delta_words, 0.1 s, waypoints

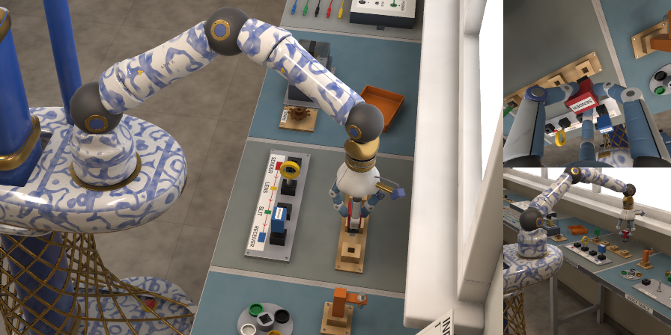R 216 1266 1216, 1 100 -1, -92 1 -39, 24, tips 0 -22 144, 15 9 143, -17 11 144. Base. Camera 1404, 0 68 73, 100 0 0

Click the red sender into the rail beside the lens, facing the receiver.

R right 1 up 28 away 4 ccw 8 close 14t500530482i467481472m534476470 B500500500
